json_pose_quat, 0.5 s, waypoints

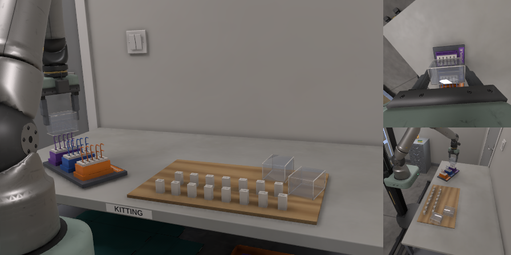R 490 301 144, 0 0 -100, 91 -41 0, 77. Base. Camera -342 -499 359, 88 41 -23, 41 -91 -5
{"arm": {"position": [0.490, 0.301, 0.144], "rotation": [0.001, -0.840, -0.542, -0.001], "gripper": 0.077}, "base": [0.000, 0.000, 0.000]}

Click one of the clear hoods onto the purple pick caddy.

{"arm": {"position": [0.490, 0.301, 0.104], "rotation": [-0.002, -0.840, -0.543, 0.001], "gripper": 0.074}}
